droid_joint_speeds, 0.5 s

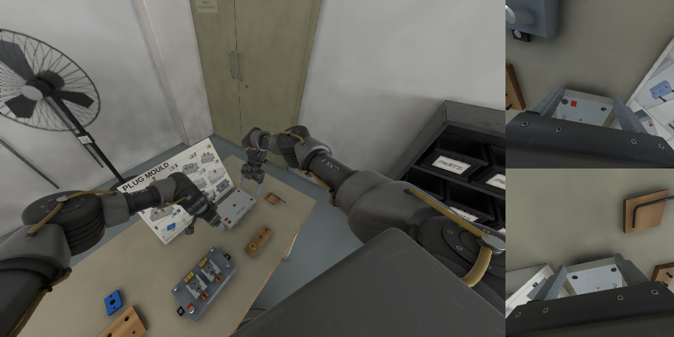R joints 78 16 -116 35 -63 30 1, 632 -279 59, -10 22 -97, -91 -41 0, 88. L joints 78 -3 -110 70 -54 -8 97, 534 -57 58, 10 -22 -97, 91 41 0, 88. Torso joints 831. Base. Camera 124 -37 731, 65 -33 -69, -45 -89 0

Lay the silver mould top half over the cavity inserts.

[-0.06, -0.06, -0.06, -0.13, 0.06, 0.07, -0.01, 0.20, -0.06, -0.03, -0.03, -0.10, 0.04, 0.00, -0.05, 0.20, 0.000, 0.000, 0.000, 0.000]
